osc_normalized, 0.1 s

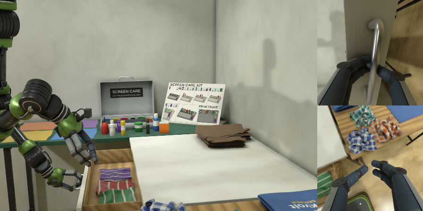R 486 -442 1010, 51 -24 -83, -36 -93 5, 8, tips 0 -13 146, 12 11 147, -12 12 147. L 396 102 723, 96 0 -28, -28 0 -96, 0, tips 0 1 140, 12 -2 142, -12 0 143. Base. Camera 557 -1418 1326, 13 98 -17, 99 -13 -2

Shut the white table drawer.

[0.000, 0.000, 0.000, 0.000, 0.000, 0.000, 0.88, 0.000, 0.000, 0.000, 0.000, 0.000, 0.000, 0.000, 0.000, 0.000, 0.066, 0.001, 0.002, 0.000, 0.000, 0.000, 0.99, 0.000, 0.000, 0.000, 0.000, 0.000, 0.000, 0.000, 0.000, 0.000, 0.000, 0.000, 0.000]
